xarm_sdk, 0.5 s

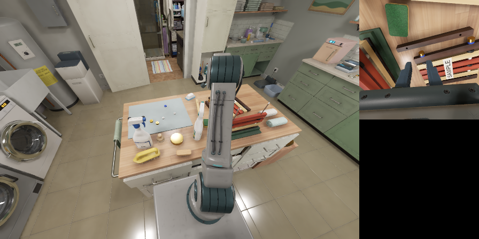R 583 -290 197, -4 -26 -96, 100 -9 -2, 29. Base. Head -14 48. Camera 0 131 725, 65 -16 -74, -24 -97 0
arm.set_servo_cartesian([583.3, -289.9, 196.6, -178.9, 15.3, 85.3])
arm.set_gripper_position(221)
base.move(0.0, 0.0, 0.0)
head.move(-14.0, 48.0)

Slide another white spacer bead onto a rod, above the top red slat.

arm.set_servo_cartesian([631.6, -183.9, 164.6, -178.9, 23.4, 82.4])
